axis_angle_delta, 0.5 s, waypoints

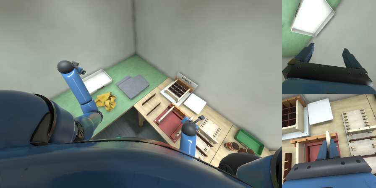R 360 -312 147, 51 -38 -77, -60 -80 0, 11. L 530 589 350, 57 48 -67, -5 83 55, 94. Base. Camera 97 13 861, 51 10 -85, 19 -98 0

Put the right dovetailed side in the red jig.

right position: 0.0 0.0 -1.2; rotation: 0.58 0.80 0.16 0.1; gripper: 0.0
base: 0.0 0.0 0.0
